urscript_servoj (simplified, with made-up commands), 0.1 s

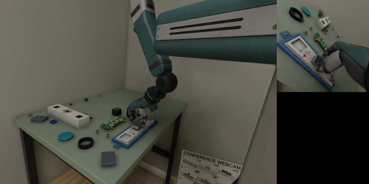R joints -12 76 137 -72 -18, 348 63 841, 9 -17 -98, 90 44 0, 18, tips 15 24 124, 15 68 126, 7 45 63. Torso joints 837. Base. Camera -107 387 1133, 79 -55 -26, -55 -83 8
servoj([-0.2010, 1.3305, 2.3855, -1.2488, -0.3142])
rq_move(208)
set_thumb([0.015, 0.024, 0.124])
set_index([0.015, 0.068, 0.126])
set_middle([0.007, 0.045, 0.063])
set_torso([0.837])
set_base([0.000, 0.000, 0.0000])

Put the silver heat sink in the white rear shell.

servoj([-0.2026, 1.3589, 2.3703, -1.2739, -0.3111])
rq_move(248)
set_thumb([0.015, 0.034, 0.122])
set_index([0.016, 0.058, 0.123])
set_base([0.000, 0.000, -0.0004])
